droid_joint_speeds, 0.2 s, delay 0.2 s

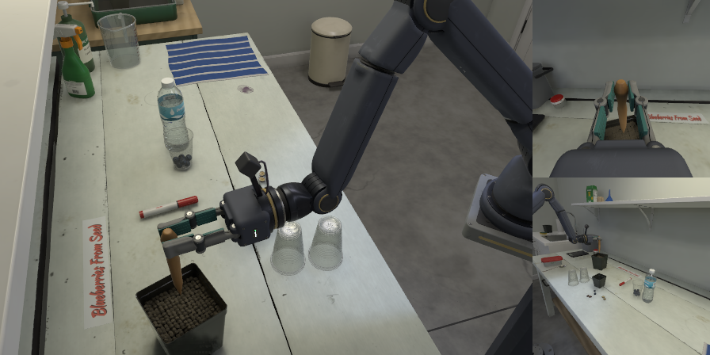R joints -20 43 21 118 -14 -64 -8, 545 396 279, 64 76 -4, 76 -64 0, 21. Camera 231 700 771, 35 -65 -67, -88 -48 0

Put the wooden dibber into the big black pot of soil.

[-0.02, 0.12, -0.02, -0.02, -0.01, -0.10, -0.04, 1.00]
